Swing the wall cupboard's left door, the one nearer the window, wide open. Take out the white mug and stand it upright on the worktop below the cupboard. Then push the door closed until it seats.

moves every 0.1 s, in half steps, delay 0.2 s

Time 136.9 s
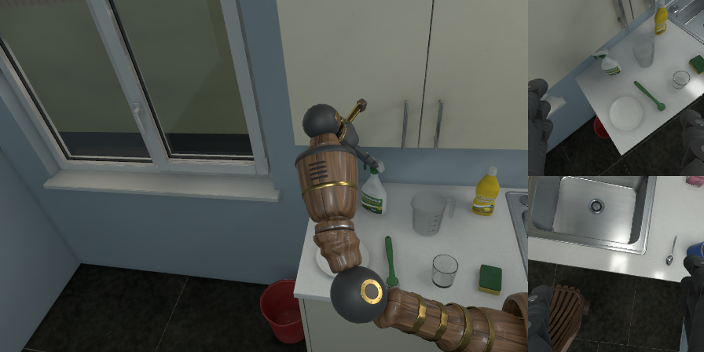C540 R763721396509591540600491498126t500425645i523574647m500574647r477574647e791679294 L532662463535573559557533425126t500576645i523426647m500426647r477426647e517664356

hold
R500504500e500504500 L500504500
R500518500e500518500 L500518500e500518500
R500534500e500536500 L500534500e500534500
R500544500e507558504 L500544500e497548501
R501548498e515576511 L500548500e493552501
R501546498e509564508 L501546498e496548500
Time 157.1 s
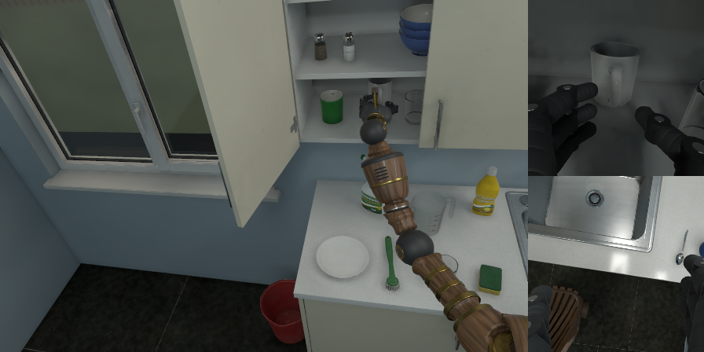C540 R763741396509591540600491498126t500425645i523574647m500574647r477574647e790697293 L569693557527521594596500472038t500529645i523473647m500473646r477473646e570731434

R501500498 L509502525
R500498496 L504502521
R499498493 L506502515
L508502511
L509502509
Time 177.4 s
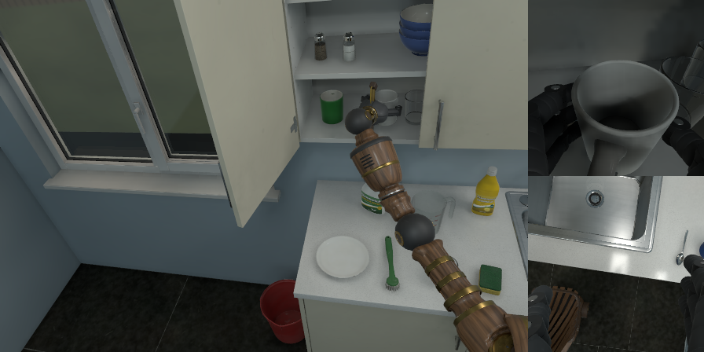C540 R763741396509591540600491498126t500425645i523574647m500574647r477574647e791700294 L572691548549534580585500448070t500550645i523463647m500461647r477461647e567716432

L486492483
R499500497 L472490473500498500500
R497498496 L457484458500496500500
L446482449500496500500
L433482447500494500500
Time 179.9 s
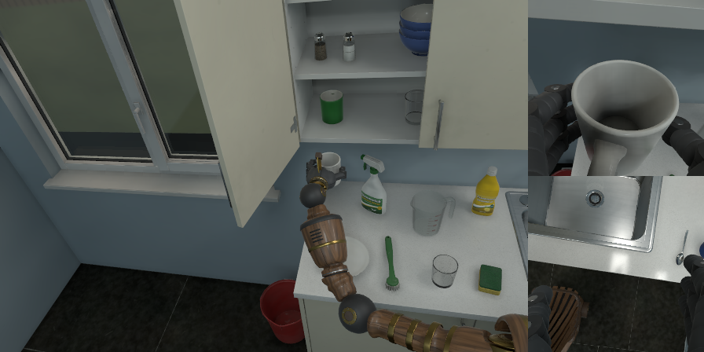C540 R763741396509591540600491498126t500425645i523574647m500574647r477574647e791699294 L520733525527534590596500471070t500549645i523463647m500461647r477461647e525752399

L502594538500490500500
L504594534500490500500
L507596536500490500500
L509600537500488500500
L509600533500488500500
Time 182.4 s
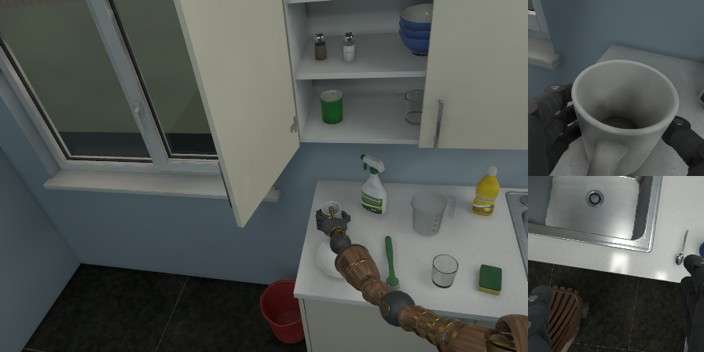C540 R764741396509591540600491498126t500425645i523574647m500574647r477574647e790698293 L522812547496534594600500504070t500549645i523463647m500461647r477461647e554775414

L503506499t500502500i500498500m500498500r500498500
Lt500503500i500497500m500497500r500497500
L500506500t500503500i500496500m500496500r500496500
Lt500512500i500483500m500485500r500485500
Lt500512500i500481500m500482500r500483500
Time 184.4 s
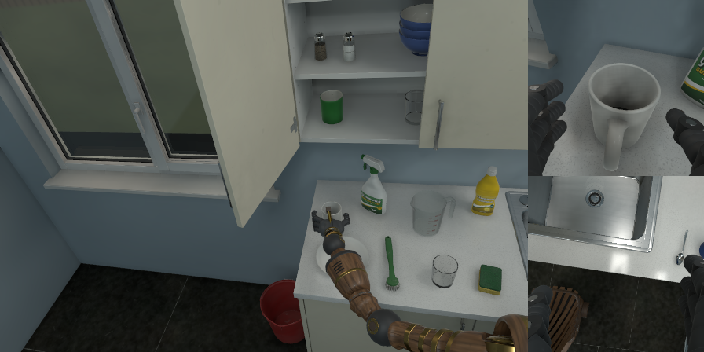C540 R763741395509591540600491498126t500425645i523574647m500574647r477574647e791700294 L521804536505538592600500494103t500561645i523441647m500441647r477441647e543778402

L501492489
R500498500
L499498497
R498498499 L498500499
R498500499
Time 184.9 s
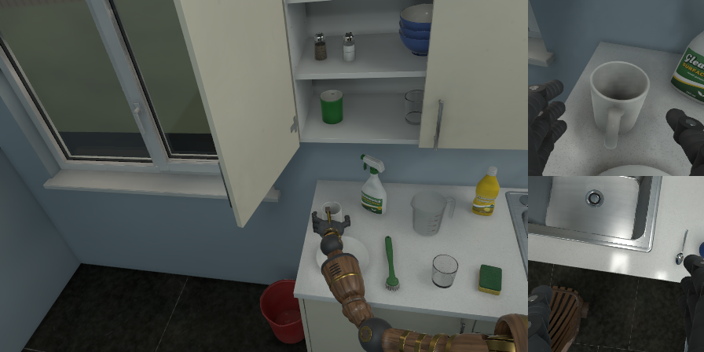C540 R764741395509591540600491498126t500425645i523574647m500574647r477574647e791699293 L521801532509540591600500491103t500561645i523441647m500441647r477441647e536777395

L500500500
L501494498t500496500i500503500m500503500r500504500
L497480496500502500500t500488500i500511500m500511500r500512500
R498498499 L495460493497504501500i500511500m500511500
L494430490493504501500t500491500i500511500m500511500r500512500
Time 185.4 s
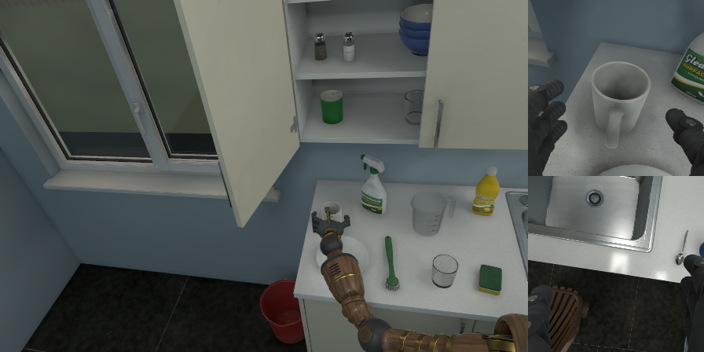C540 R764741396509591540600491498126t500425645i523574647m500574647r477574647e791699294 L520800531509540591600500491100t500559645i523442647m500442647r477443647e535777395

L493406484491504500500t500494500i500510500m500510500r500505500
R500500496 L491392479491506500500t500495500i500505500m500504500r500505500
L494390478490506501500t500494500i500505500m500505500r500504500
L499392481490506501500t500501500i500502500m500502500r500502500
L498396483491504500500t500491499i500508499m500508499r500508499
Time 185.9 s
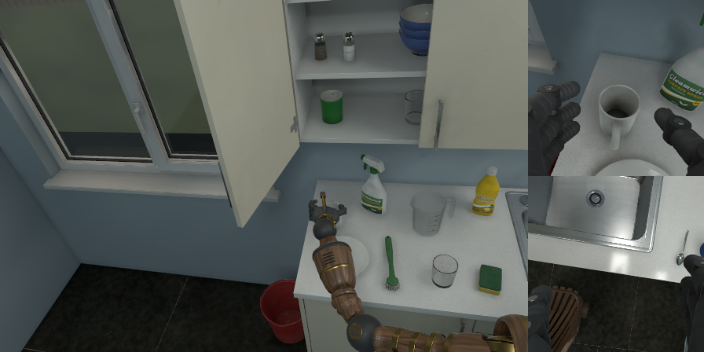C540 R763741395509591540600491498126t500425645i523574647m500574647r477574647e791700294 L518775526512548587599499486073t500547645i523457647m500456647r477456647e527765394

L494396483493504501500t500497500i500501500m500501500r500502500
L492394477495504502500t500496500
L491394472495504502500
L487394470495504502500m500499500
L485396469
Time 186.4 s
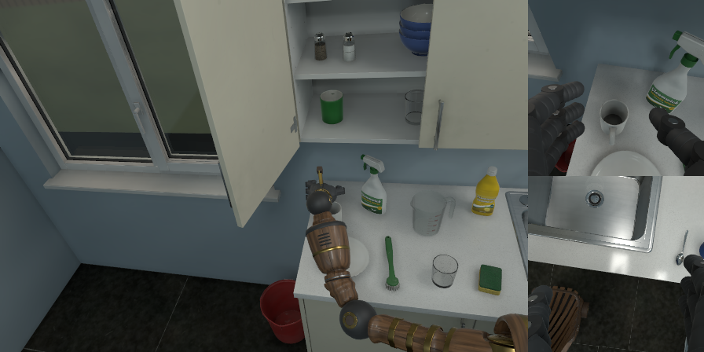C540 R763741396509591540600491498126t500425645i523574647m500574647r477574647e791700294 L517746521515554583598499483066t500543645i523459647m500459647r477460647e524753397

L487398470499502502500
L485398469
L485398466502504501500
R499498497 L483400461
L480400457504502500500
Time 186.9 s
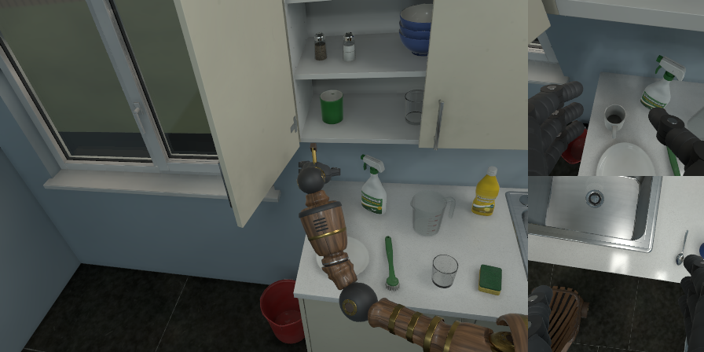C540 R764741396509591540600491497126t500425645i523574647m500574647r477574647e791700294 L513718512517555582598500480066t500543645i523459647m500459647r477460647e526742404

L476402457506500501500
L473406458506500501500
L474408456506500501500
L475406454507500499500
L474408449507500499500
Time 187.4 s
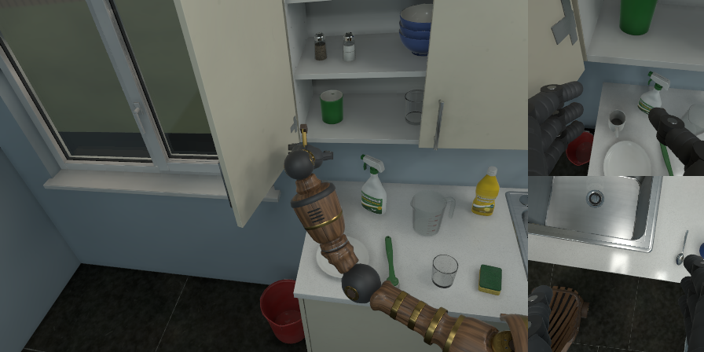C540 R763741396509591540600491498126t500425645i523574647m500574647r477574647e790697293 L506691500518551584598502479066t500543645i523459647m500459647r477460647e529728408

L472412443509500500500
L470416442511498501500
L467418440512498500500
L466420438512498500500
L465424435512496500500
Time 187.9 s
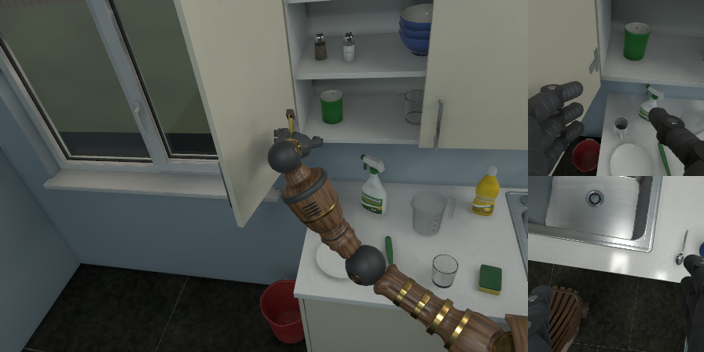C540 R763741396509591540600491498126t500425645i523574647m500574647r477574647e791698294 L499669487517544588598503479066t500543645i523459647m500459647r477460647e531715409

L461428430514496499500
L461432426514496499500
L456440418515496497500
L454444415515496497500
L452452414517496498500
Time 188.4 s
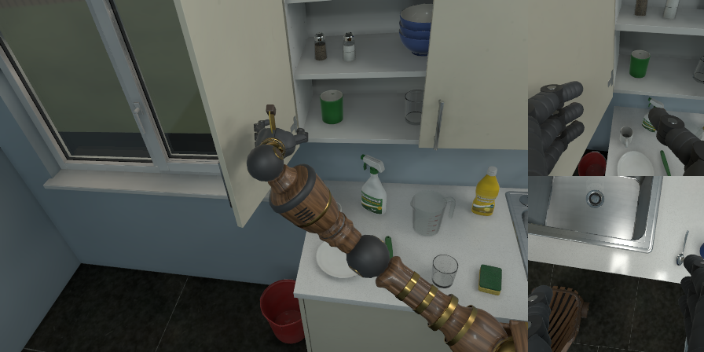C540 R763741396509591540600491498126t500425645i523574647m500574647r477574647e791699294 L489649467515532593598504483066t500543645i523459647m500459647r477460647e531699403

L456460418517496498500
L453474421518494496500
L447486422519494495500
L442498431518494496500
L437506444516494495500
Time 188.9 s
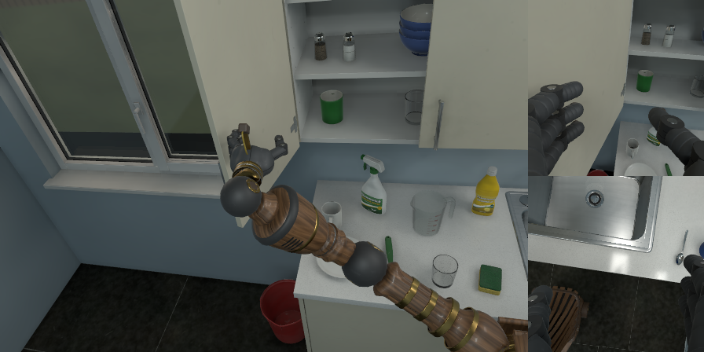C540 R764741396509591540600491498126t500425645i523574647m500574647r477574647e791700294 L476638444512516598599504487066t500543645i523459647m500459647r477460647e527692393

L434514466516494493500
L432520483516494493500
L434524500516494495500
L439526514515496494500
L455522528512498495500
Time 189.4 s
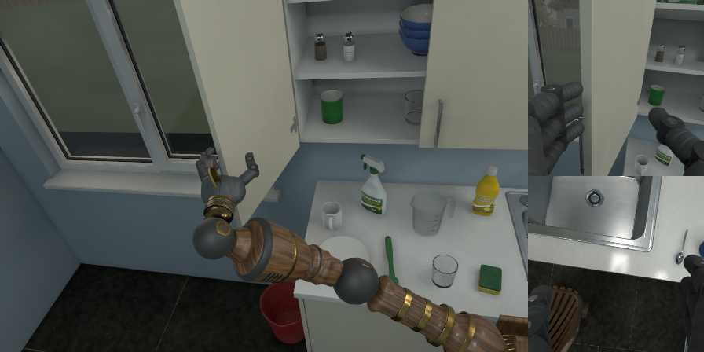C540 R764741395509591540600491498126t500425645i523574647m500574647r477574647e791700294 L458641434507499600600500493066t500543645i523459647m500459647r477460647e521695384

L476514535511500497500
L493506533506500497500
L500502525504500497500
L503500515
L501500507
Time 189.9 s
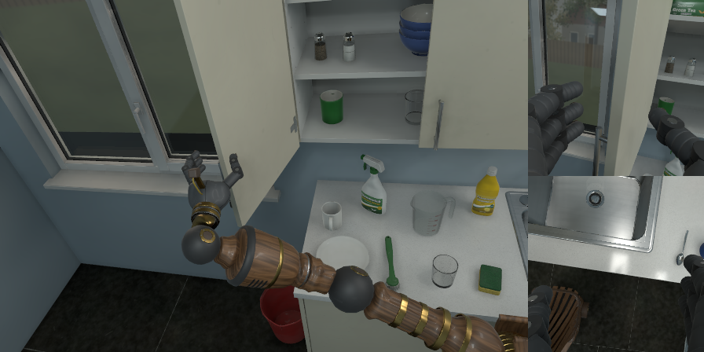C540 R763741396509591540600491498126t500425645i523574647m500574647r477574647e790698294 L450645442507490599600496493066t500543645i523459647m500459647r477460647e518698381

hold
hold
hold
hold
hold
L503500504
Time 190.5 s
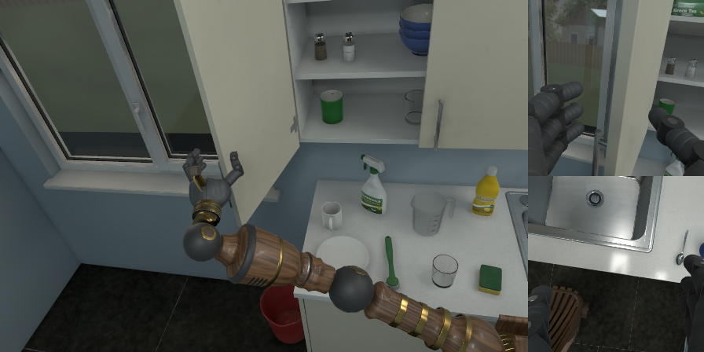C540 R763741396509591540600491498126t500425645i523574647m500574647r477574647e791699294 L450645443506489599600496493066t500543645i523459647m500459647r477460647e518698382

hold
hold
hold
L499498493
L503498499502502501500
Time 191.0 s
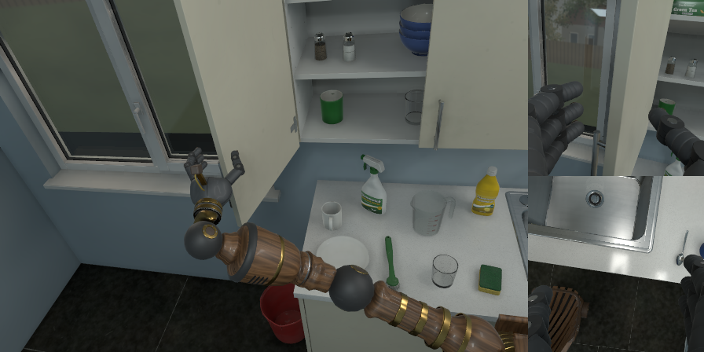C540 R763741396509591540600491498126t500425645i523574647m500574647r477574647e791699294 L450645444506489599600496493066t500543645i523459647m500459647r477460647e518699382

L511498522502504501500
L521498544500504500500
L530496556500506500500
L534496554502508501500
L534494537502508501500
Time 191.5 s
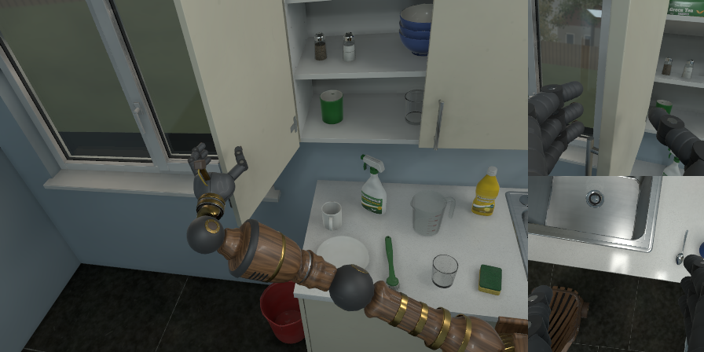C540 R763741396509591540600491498126t500425645i523574647m500574647r477574647e791699294 L453645449509489599600497491066t500543645i523459647m500459647r477460647e518699384

L530490512
L535486487500504500500
L545482473498506499500
L563476464497506501500
L575474464495506504500
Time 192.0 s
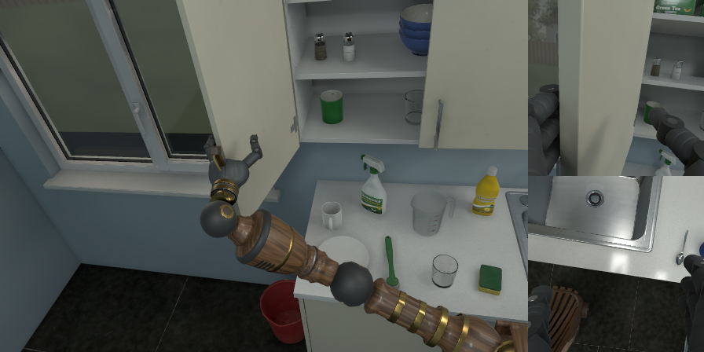C540 R763741396509591540600491498126t500425645i523574647m500574647r477574647e791699294 L465642454515489598599497484066t500543645i523458647m500459647r477459647e519706390

L578476468495508504500
L572480474496508503500
L567484483497506501500
L560486488497506501500
L548490488497506501500
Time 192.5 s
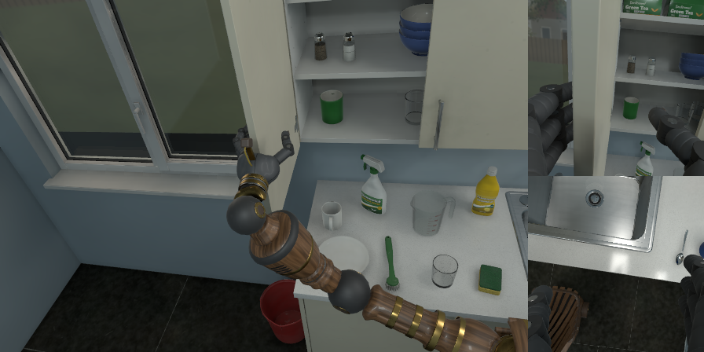C540 R764741395509591540600491498126t500425645i523574647m500574647r477574647e791699294 L483636447520493598598499480066t500543645i523458647m500459647r477459647e517712390

L538492485
L522496478499502502500
L504498468
L487502458
L475506451
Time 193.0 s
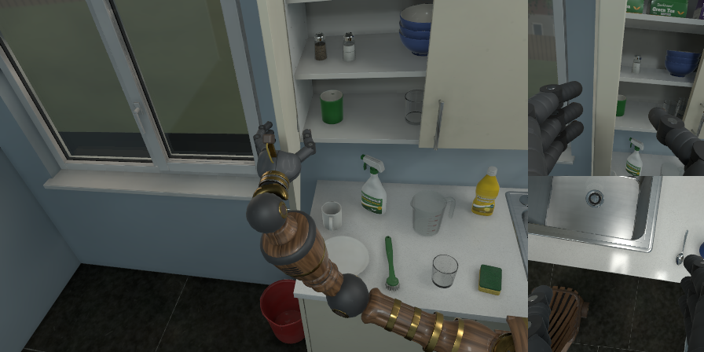C540 R764741396509591540600491498126t500425645i523574647m500574647r477574647e791699294 L494634442523495597597499477066t500543645i523458647m500459647r477459647e516715389

R499498497 L469506441503498499500
L470508442
L476508457502498501500
L486506476
L494502490
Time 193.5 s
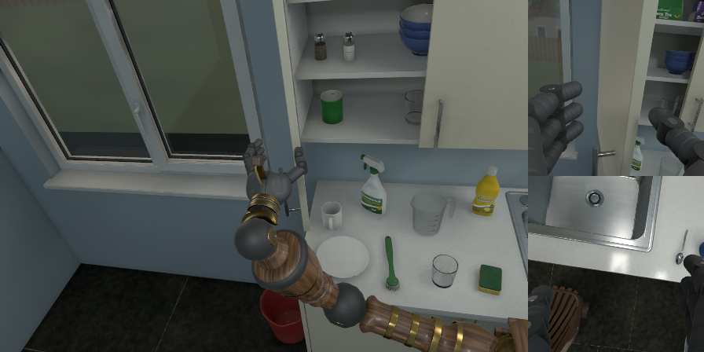C540 R764741395509591540600491498126t500425645i523574647m500574647r477574647e791699293 L487636428522494597598499478066t500543645i523458647m500459647r477459647e514715383

hold
R500500500
hold
R499498497 L499500502
hold
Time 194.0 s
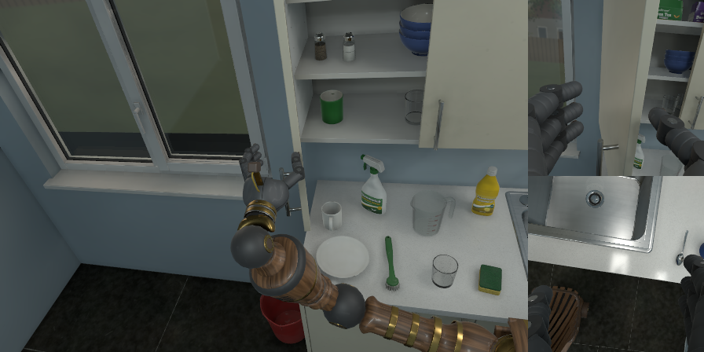C540 R764741396509591540600491498126t500425645i523574647m500574647r477574647e790698294 L486637426522494597598500478066t500543645i523458647m500459647r477459647e513715382

L502500501
hold
hold
hold
hold
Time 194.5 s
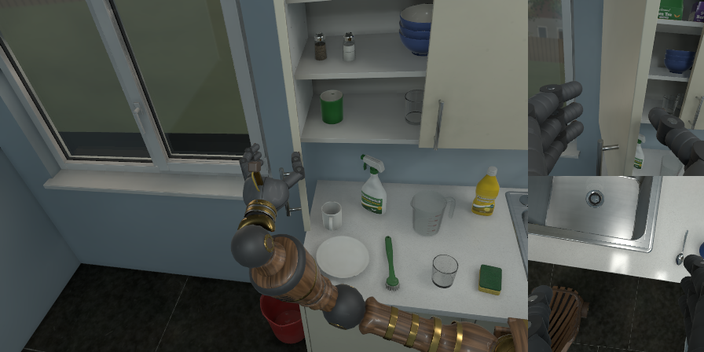C540 R764741396509591540600491498126t500425645i523574647m500574647r477574647e791699294 L486637426522494597598500478066t500543645i523458647m500459647r477459647e513715382

L497500498
L497500498
L497500494
hold
hold
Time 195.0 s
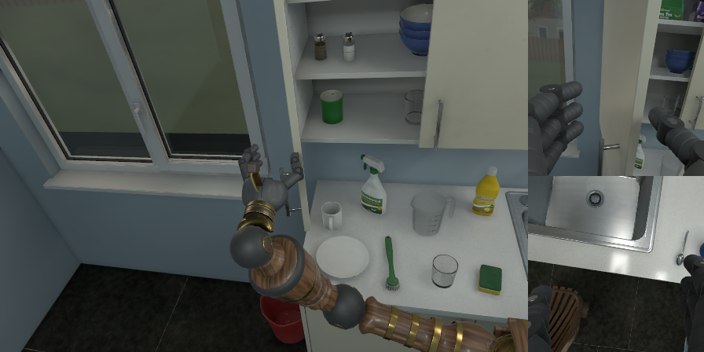C540 R763741396509591540600491498126t500425645i523574647m500574647r477574647e791699294 L485637426522494597598500478066t500543645i523458647m500459647r477459647e513715382

L491504520500502500500t500498500i500502500m500502500r500502500
L478512536501504498500t500490500i500510500m500510500r500510500
L462522552504508497500t500488500i500512500m500512500r500512500
L449530566504510497500t500488500i500512500m500512500r500512500
L455532580504510497500t500488500i500513500m500512500r500512500
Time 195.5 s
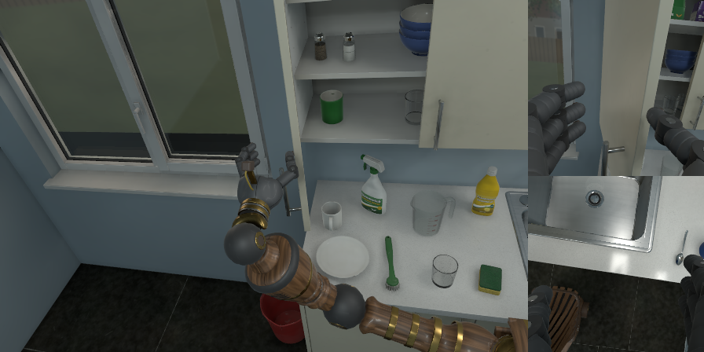C540 R764741396509591540600491498126t500425645i523574647m500574647r477574647e791700294 L482639431524493597597499476057t500538645i523463647m500464647r477464647e513715382

L472532587502510497500t500488500i500513500m500512500r500513500
L490530591502510497500t500488500i500513500m500513500r500513500
L509524590501508498500t500496499i500503499m500502499r500502499
L521516578498506499500t500486496i500507498m500507498r500507498
L526508565498504499500t500497500i500501500m500501500r500501500
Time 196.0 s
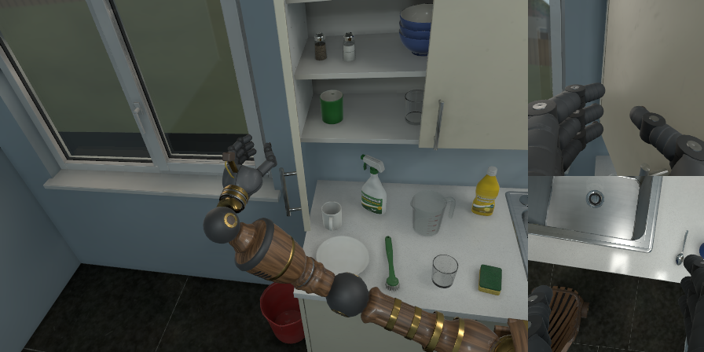C540 R763741396509591540600491498126t500425645i523574647m500574647r477574647e791700294 L474648454534489593594497465023t500522645i523482647m500481647r477482647e516712388

R499500497 L522502542498502499500t500489496i500507498m500507498r500507498
L517500523498502499500t500501502i500501501m500501501r500501501
L507500508t500494498i500503499m500503499r500503499
R497498501 Lt500486495i500507498m500507498r500507498
Lt500503502i500499501m500500501r500499501
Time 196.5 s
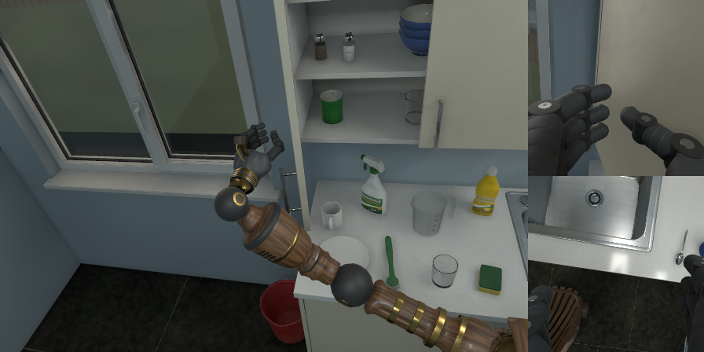C540 R764741395509591540600491498126t500425645i523574647m500574647r477574647e791698293 L481650468538490592592496462011t500514643i523486646m500485646r477486646e520712394

hold
L501498498t500509504m500496502
hold
R503500499 L509498509i500499500r500499500
L517498519499502502500
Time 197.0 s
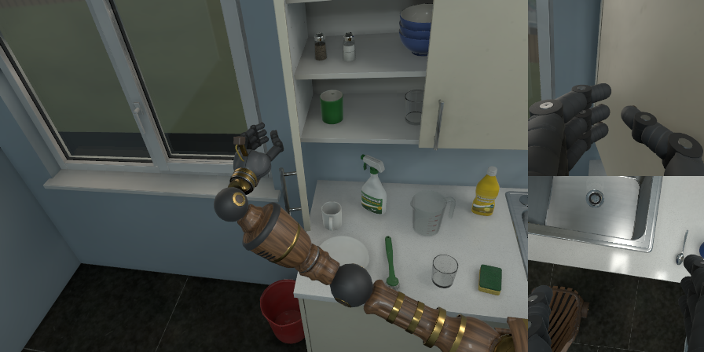C540 R763741396509591540600491498126t500425645i523574647m500574647r477574647e790698294 L480650468537490592592496462011t500515645i523486647m500486647r477486647e520712394

L527496526t500501500
R500500500 L534496533499502502500
L538496535499502502500
L540494536499504502500
L544494536
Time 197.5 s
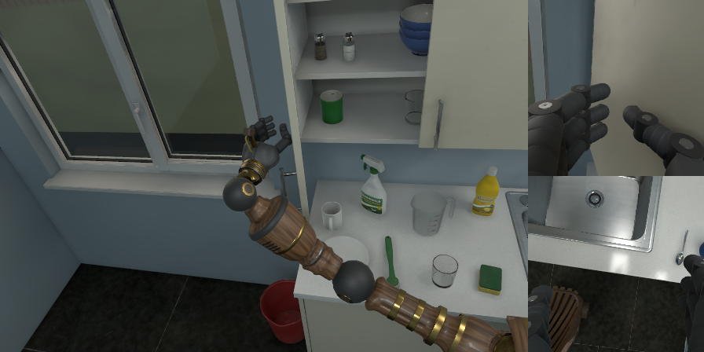C540 R764741396509591540600491498126t500425645i523574647m500574647r477574647e791700294 L487649474539492592592497461013t500516645i523485647m500485647r477485647e521713396

L545494534499502502500
L549496539
L556496547499502502500
L559498554
L557500553497502501500
